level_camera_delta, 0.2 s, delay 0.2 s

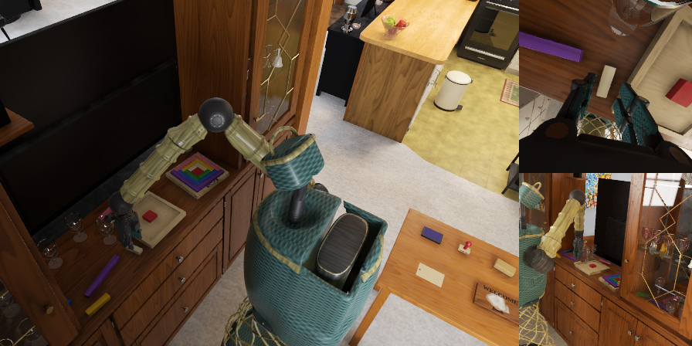R -415 1330 931, 1 100 1, 38 -1 93, 42. Base. Camera 2307, 6 70 71, 100 -8 0

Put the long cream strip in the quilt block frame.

R500518500500500500500 B500500500
